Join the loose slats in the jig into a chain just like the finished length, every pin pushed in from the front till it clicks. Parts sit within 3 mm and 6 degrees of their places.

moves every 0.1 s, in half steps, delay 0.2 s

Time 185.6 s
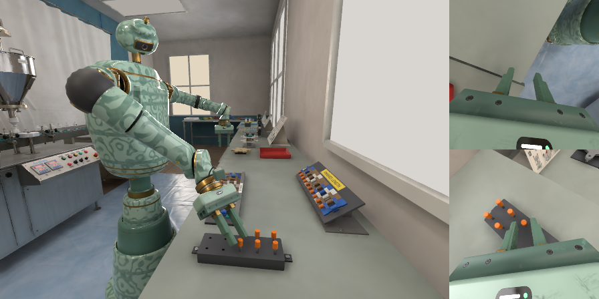C512 R507576357548571448426500432027e431489364 L499560567500600500400500492041e452492620

hold
R500504500
R500500500
R500490500
R500474500
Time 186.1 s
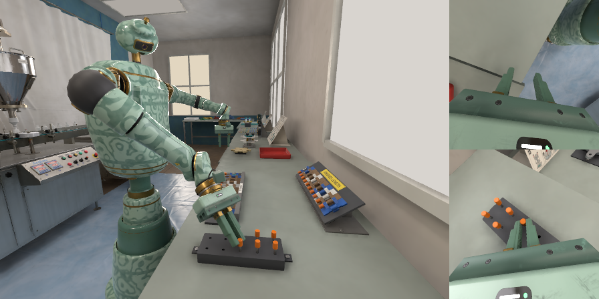C512 R507577357548571448426500432011e431490364 L499560567500600500400500492041e452492620

R500454500
R499440504502502498500
R492434528509510491500
R484438555519520481500
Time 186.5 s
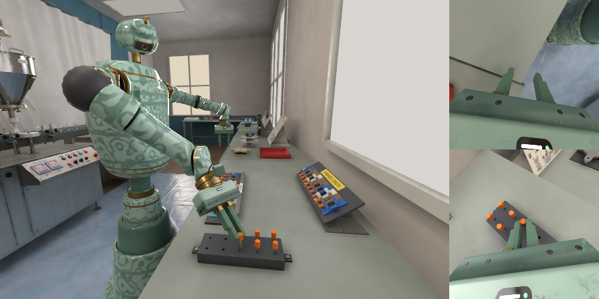C512 R507571357548571448426500432011e429488363 L499560567500600500400500492041e452492620

R477464585535534468500
R474496603550548458500e500508500
R471516612560554454500e513516506
R472520614562554456500
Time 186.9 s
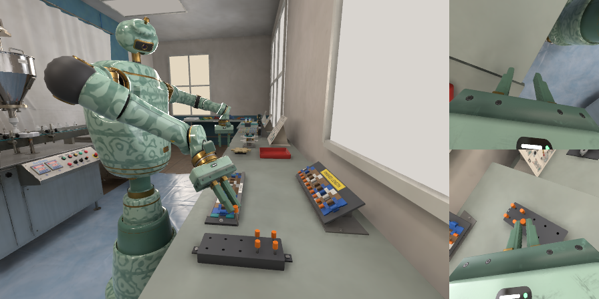C512 R504559368550571451419519444011e424485361 L499560567500600500400500492041e452492620

R470520614562554460500
R472518614565554461500
R471518612565554463500
R471520610565556465500
